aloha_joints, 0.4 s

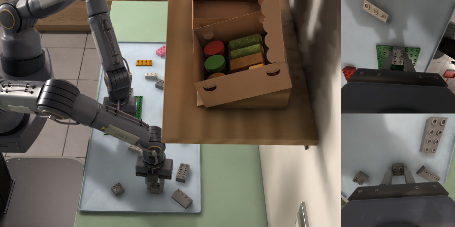R joints 21 56 9 73 -35 51 -77, 564 -330 26, 0 1 -100, 99 -11 0, 30. L joints -25 66 11 88 -41 45 -25, 434 -73 32, 0 0 -100, -100 -1 0, 30. Torso joints 532. Base. Camera 646 -1364 1449, -2 69 -72, 100 2 -1
[-0.434, 1.152, 0.199, 1.544, -0.713, 0.787, -0.431, 0.28, 0.365, 0.977, 0.162, 1.279, -0.614, 0.887, -1.342, 0.28, 0.532, 0.000, 0.000, 0.000]

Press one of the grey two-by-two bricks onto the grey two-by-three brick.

[-0.434, 1.148, 0.199, 1.548, -0.711, 0.788, -0.431, 0.39, 0.366, 0.976, 0.163, 1.281, -0.614, 0.886, -1.343, 0.00, 0.531, 0.000, 0.000, 0.000]
